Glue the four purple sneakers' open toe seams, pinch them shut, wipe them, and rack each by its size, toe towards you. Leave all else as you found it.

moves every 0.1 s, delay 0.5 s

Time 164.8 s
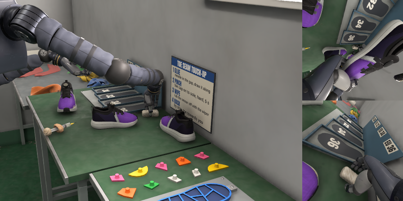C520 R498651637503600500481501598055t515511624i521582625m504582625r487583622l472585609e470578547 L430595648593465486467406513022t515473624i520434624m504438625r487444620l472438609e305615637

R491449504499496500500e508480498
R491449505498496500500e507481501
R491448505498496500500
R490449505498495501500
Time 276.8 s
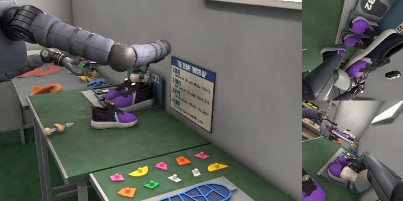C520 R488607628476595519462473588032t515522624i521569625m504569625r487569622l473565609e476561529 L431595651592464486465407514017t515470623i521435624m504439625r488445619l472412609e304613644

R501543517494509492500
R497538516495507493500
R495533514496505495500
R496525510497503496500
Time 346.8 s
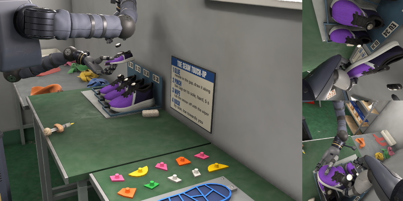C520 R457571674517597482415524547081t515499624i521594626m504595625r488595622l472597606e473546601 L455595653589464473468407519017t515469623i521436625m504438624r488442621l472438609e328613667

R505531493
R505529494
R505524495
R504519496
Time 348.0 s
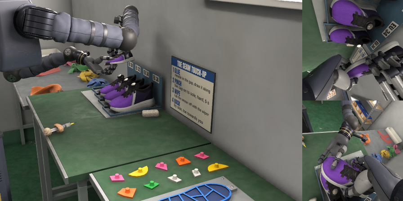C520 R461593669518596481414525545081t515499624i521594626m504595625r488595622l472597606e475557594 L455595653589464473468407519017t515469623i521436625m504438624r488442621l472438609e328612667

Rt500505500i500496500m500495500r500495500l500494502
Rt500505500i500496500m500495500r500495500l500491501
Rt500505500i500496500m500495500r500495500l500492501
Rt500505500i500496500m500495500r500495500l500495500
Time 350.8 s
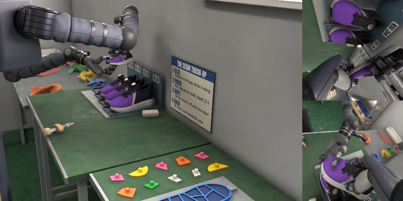C520 R461593669519596481414526545042t516516624i521574625m504573625r488573621l472576609e475557594 L455595653589464473468407519020t515471624i521436625m504437624r488442621l472438609e328612667

Rr500496499l502494500 Lt499501500i500497500m500496500r500495500l500495500
Rt501530492m500490498r500495499 Lt499506500i500492500m500491500r500488500l500490500
Ri499485496l501495500 Lt499515500i500482500m500482500r500482501l499482501
Lt500526499i500472499m500483501r500476501l499479500
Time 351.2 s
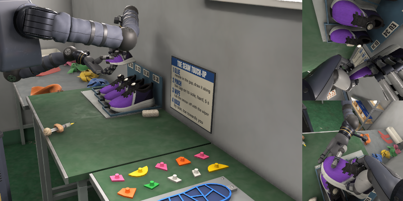C520 R461593669519596481414526545039t516518624i521573625m504572625r488573621l472576609e475557594 L455595653589464473468407518024t516474624i521434625m504436625r488442621l472438609e328612667

Rm501492497r500496500l500496500 Lt500517499i500481499m500484500r500482501l501485499
Lt500508500i500494500r500487500l501489498
Rt501528491i500482495m501489497r501496499l501496499 Li500503500
Li500504501m500498500
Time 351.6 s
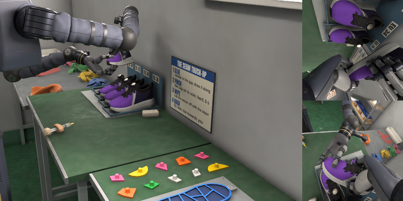C520 R461593669519596481414525545033t515522624i521570625m504569625r487570621l473572609e475557594 L455595653589464473468407518035t515478624i521428625m504429625r488433621l472430609e328612667

Rr501496499l501496499 Lt500499500i500502500
hold
hold
L495502501
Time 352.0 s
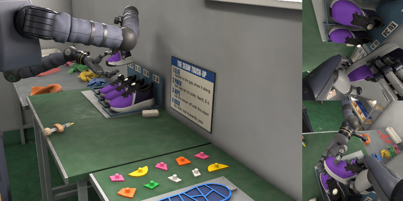C520 R461593669518596481414525545029t516524624i520569625m504568625r487569621l472570609e475557594 L455595653589464473468407518074t515498624i521407625m504411625r487411622l472409608e328612667

L489504503
L482506505
L476508507
R498500499 L469512511
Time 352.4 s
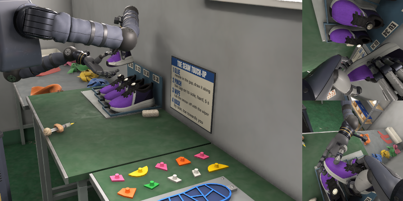C520 R461593669518596481414525545027t516524624i521567625m504565625r488566620l473567608e475557594 L455595653589464473468407518072t515497624i521410625m504410625r487409622l472407608e328612667

L465512514
L463509518500499500500
R500499500 L463506522500498500500
L463502527500497500500
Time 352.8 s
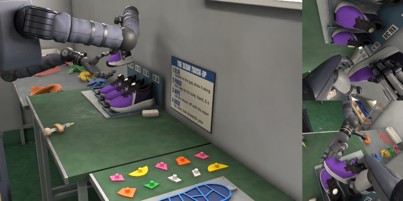C520 R461593669518596481414525545027t516524624i521567625m504565625r488566620l473567608e475557594 L449597654589464473468407518072t515497624i521410625m504410625r487409622l472407608e323612668

L463499531500496501500
L463496534500495501500
L463496535500495500500
L463496535500495500500
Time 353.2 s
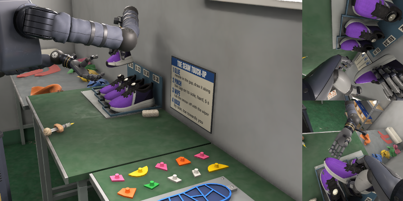C520 R460594669518596481414525545027t516524624i521567625m504565625r488566620l473567608e475558594 L434602661590464474468407518072t515497624i521410625m504410625r487409622l472407608e307608671

L463495535500495500500
L463495535500496500500
L463496535500496500500e473482489
L463496535500495501500e476486485
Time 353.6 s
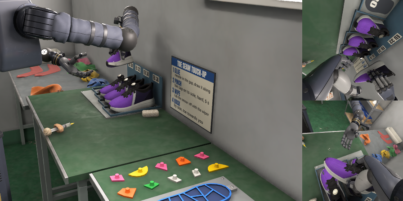C520 R461594669518596481414525545027t516524624i521567625m504565625r488566620l473567608e475558594 L420601673591465479468407516072t515497624i521410625m504410625r487409622l472407608e289598677

L464495534499495501500
L468496531499496500500
L473497526500496500500
L480498519500497500500
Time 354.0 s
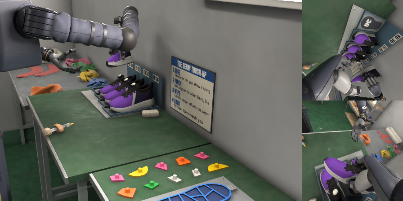C520 R461593669518596481414525545027t516524624i521567625m504565625r488566620l473567608e475558594 L402599690593466485468406514072t515497624i521410625m504410625r487409622l472407608e275585679

L487499512500498500500
L494499506
hold
L500500500
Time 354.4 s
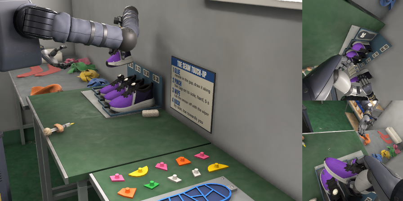C520 R460593669518596481414525545027t516524624i521567625m504565625r488566620l473567608e475557594 L388597705594467491468406512072t515497624i521410625m504410625r487409622l472407608e266579673

hold
B500500501
B504500509
B510500525
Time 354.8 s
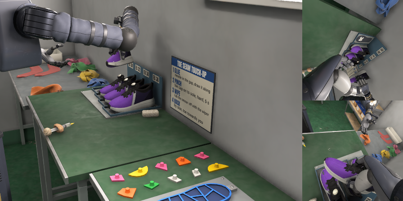C520 R461593669518596481414525545027t516524624i521567625m504565625r488566620l473567608e475557594 L383597709594467494468406511072t515497624i521410625m504410625r487409622l472407608e263579670

R500500502 L500501501 B517501543
R499501504 L499502503 B523501557
B526501564
R499500502 B527502566
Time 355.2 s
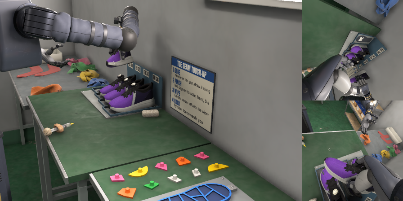C520 R460593669519596481414525545027t516524624i521567625m504565625r488566620l473567608e475557594 L383597710594467494468406511072t515497624i521410625m504410625r487409622l472407608e263579670

B526502565
B523501556
B517501541
Rt500529490i500486496r500498500l500498500 B511500526
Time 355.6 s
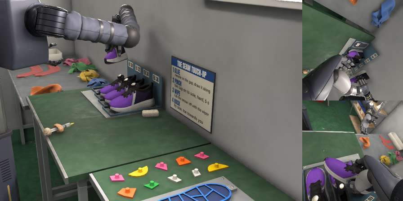C520 R453593689521596484409525533027t516524624i521567625m504565625r488566620l473567608e477558613 L370597718594467507467406507072t515497624i521410625m504410625r487409622l472407608e258579664

hold
R502498497 L502498497
hold
hold
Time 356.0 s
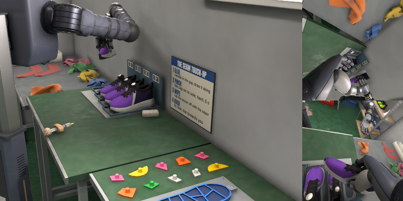C520 R439594712523596487405525518027t516524624i521567625m504565625r488566620l473567608e476557644 L353597727592467522466406501072t515497624i521410625m504410625r487409622l472407608e251579653

hold
Rr500497500l501497500
hold
hold
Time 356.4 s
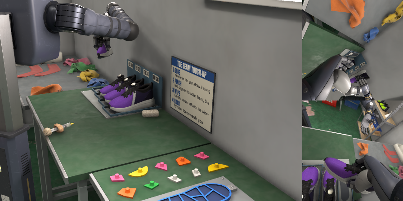C520 R436593717524596488404525513027t516524624i522567625m504565625r488566621l473566609e475557652 L349597729591467526466406500072t515497624i521410625m504410625r487409622l472407608e250579650

R501503500501503501500
R502508503502508502500
R503514507504513504500
R503519509505517505500r500496499
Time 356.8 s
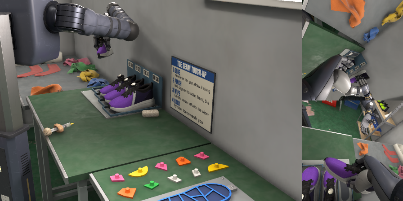C520 R436594718524596488404525513027t516524624i522567625m504565625r488566621l473566609e475557652 L349597729591467526466406500072t515497624i521410625m504410625r487409622l472407608e250579651

R504524510507522506500
R505527512508526507500
R505528512508527508500
R505529512508527508500
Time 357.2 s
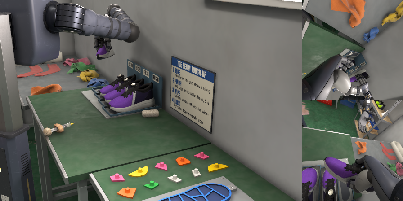C520 R436596718521597489405523521026t516524624i522567625m504565625r488566621l473566609e475559650 L349597728591467526466406500072t515497624i521410625m504410625r487409622l472407608e250579651

R505530512508526507500
R505530512508525506500
R506531511507520505500
R506532508505515504500
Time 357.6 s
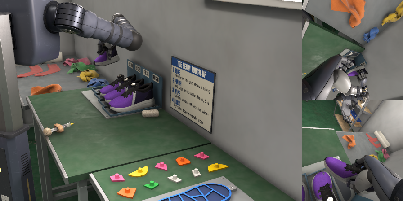C520 R438607724509599493416511554026t516524624i522567625m504565625r487565621l473566609e479567643 L349597729591467526466406500072t515497624i521410625m504410625r487409622l472407608e250579651

R505529506503510503500
R505525505e495508497
R504519503501502500500e497503500
R503512502
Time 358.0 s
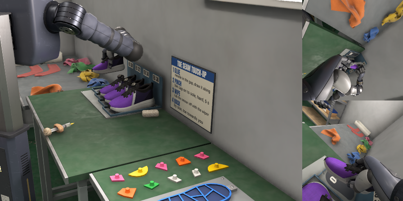C520 R439620729498600503442496581026t516524624i522567625m504565625r487565621l473566609e480578635 L349597729591467526466406500072t515497624i521410625m504410625r487409622l472407608e250579651

R502506500500500500500
hold
hold
hold
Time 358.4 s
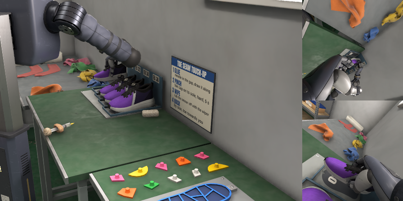C520 R442632732495600507452491587026t516524624i522567625m504565625r487565621l473566609e477584631 L349597729591467526466406500072t515497624i521410625m504410625r487409622l472407608e250579651

R501503501
R502507501
R503512501500499499500
R503515502
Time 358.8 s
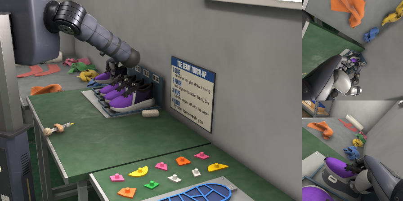C520 R442634732495600507453491588026t516524624i522567625m504565625r487565621l473566609e476584631 L349597729591467526466406500072t515497624i521410625m504410625r487409622l472407608e250579651

R502516502
R502514501
R502512500i499486496r501496499l502497499
R501509500
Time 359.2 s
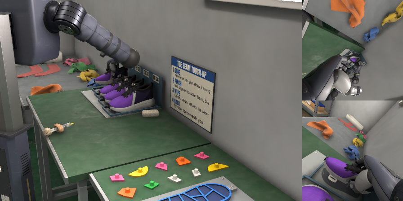C520 R443636732495600507453491588026t516524624i522567625m504565625r487565621l473566609e476585632 L349597729591467526466406500072t515497624i521410625m504410625r487409622l472407608e250579651

R500507501
R500505500
R500502500i499486496l501499500
R501500500499500500500
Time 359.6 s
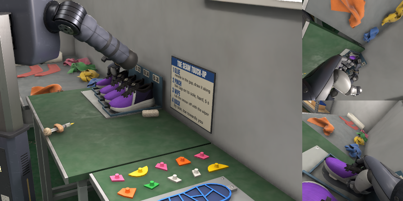C520 R444643733496600507452492587026t516524624i522567625m504565625r487565621l473566609e474586632 L349597729591467526466406500072t515497624i521410625m504410625r487409622l472407608e250579651

hold
hold
Rt499522493i499490497m500495498r500497499l500499500
Rt499508498i500496499m500498499r500499500
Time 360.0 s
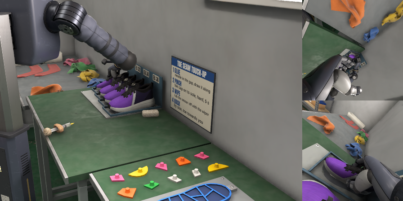C520 R444646733496600507452491587026t516524624i521567625m504564625r488565621l474565608e472588633 L349597729591467526466406500072t515497624i521410625m504410625r487409622l472407608e250579651

Rt500499500i500501500m500501500r500501500l500501500
Rt500498500i500502500m500502500r500502500l500502500
Rt500498500i500503500m500503500r500504500l500504500
Rt500498500i500504500m500504500r500504500l501505500
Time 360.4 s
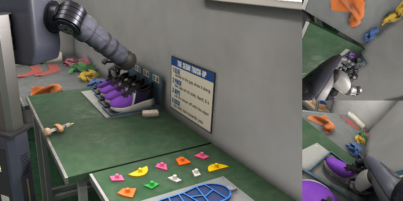C520 R444646733496600507452492587026t516524624i521567625m504565625r488565621l473565609e472587633 L349597729591467526466406500072t515497624i521410625m504410625r487409622l472407608e250579651

Rt499490500i500513500m500514500r500512500l500514500
Rt499481500i500521500m500517501r500516501l500519501
Rt499482500i500519500m500521500r500521500l500519499
Rt499489500i500511500r500515500
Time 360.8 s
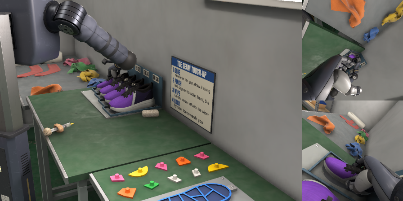C520 R444646733496600507452492587032t516521624i521569625m504567625r488567621l473567609e472587633 L349597729591467526466406500072t515497624i521410625m504410625r487409622l472407608e250579651

Rl500506498
Rr500503500
hold
hold
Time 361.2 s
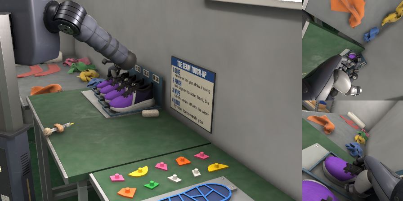C520 R444646733496600507452492587061t516508625i521586625m504582626r488581622l473585610e472587633 L349597729591467526466406500072t515497624i521410625m504410625r487409622l472407608e250579651

R500494499
R500488499
R501479499
R500472498
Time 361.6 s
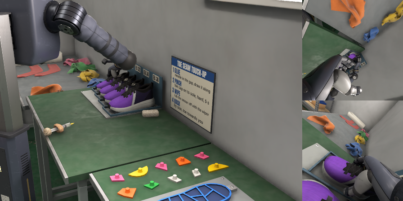C520 R444646733496600507452492587077t515501624i521593625m504592625r488593622l473593608e472587633 L349597729591467526466406500072t515497624i521410625m504410625r487409622l472407608e250579651

R500464496
R497461494
R489462492
R480466488
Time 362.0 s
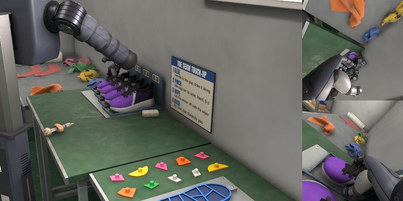C520 R445644733496600507452492587077t515501624i521593625m504592625r488593622l473594607e473587633 L349597729591467526466406500072t515497624i521410625m504410625r487409622l472407608e250579651

R470472484
R464476481
R463480481e502499500
R467484483
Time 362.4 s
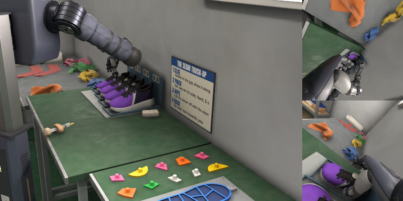C520 R444628731496600507452492587077t515501624i521593625m504593625r488593622l472594607e478583631 L349597729591467526466406500072t515497624i521410625m504410625r487409622l472407608e250579651

R475489488
R483493492
R492497496
hold
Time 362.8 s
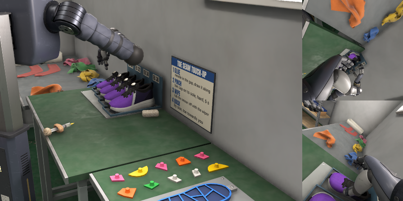C520 R430616724496600507452492587077t515501624i521593625m504593625r488593622l473594607e480581630 L349597729591467526466406500072t515497624i521410625m504410625r487409622l472407608e250579651

R500500500
hold
hold
hold
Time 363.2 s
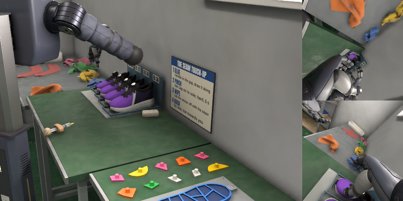C520 R421611719496600507452492587077t515501624i521593625m504593625r488593622l473594607e480581631 L349597729591467526466406500072t515497624i521410625m504410625r487409622l472407608e250579651

hold
hold
hold
hold
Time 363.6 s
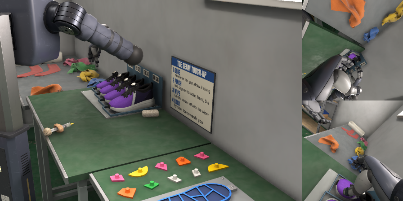C520 R421611719496600507452492587077t515501624i521593625m504593625r488593622l473594607e480581631 L349597729591467526466406500072t515497624i521410625m504410625r487409622l472407608e250579651

hold
hold
hold
hold
